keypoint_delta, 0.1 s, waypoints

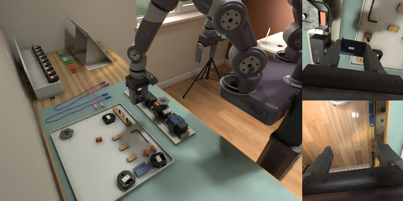R 281 437 916, 0 100 0, -82 0 -57, 94. L -54 520 672, -1 100 -1, -81 -1 -58, 51. Base. Camera 657, 0 62 79, 100 0 0

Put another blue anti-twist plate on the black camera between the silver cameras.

R501500500499500500499499500 L524480571511502509495500497 B500500500
